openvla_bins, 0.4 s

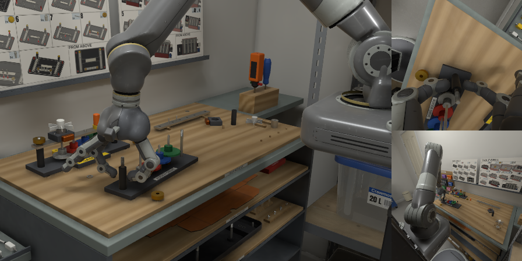R -168 107 1050, -10 93 35, -96 -18 20, 26, tips 0 -26 158, 30 124 157, 0 23 160, -30 124 158. Base. Camera 1375, 4 -95 -32

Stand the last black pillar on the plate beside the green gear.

133 86 120 128 128 128 43 128 128 128 128 129 128 128 128 128 128 128 128 128 128 128
